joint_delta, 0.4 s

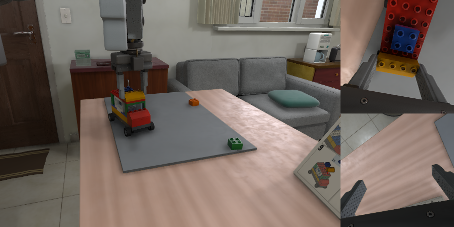R joints 147 2 -135 110 -33 41 -164, 454 -77 1162, 0 0 -100, 0 100 0, 110. L joints 108 52 -118 133 -72 -1 112, 388 329 959, 0 0 -100, 82 57 0, 62. Torso joints 764. Base. Camera 510 -375 1184, -1 92 -38, 100 2 2

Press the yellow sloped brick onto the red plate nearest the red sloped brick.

R502500500499500503499500 L501498502507498499509514 T499 B500500500
